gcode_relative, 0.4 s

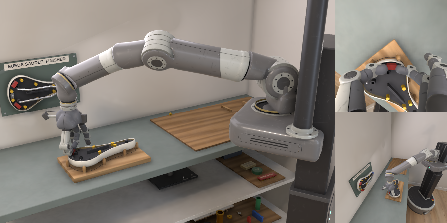R 760 197 57, 1 1 -100, 31 -95 0, 19, tips 0 -21 157, 30 95 176, 0 21 160, -30 95 176. Base. Camera -241 1350 803, 42 -83 -37, -89 -46 -1

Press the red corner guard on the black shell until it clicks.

G91 G1 X0.1 Y-0.1 Z22.2 A0.0 B0.0 C0.0 S3.1
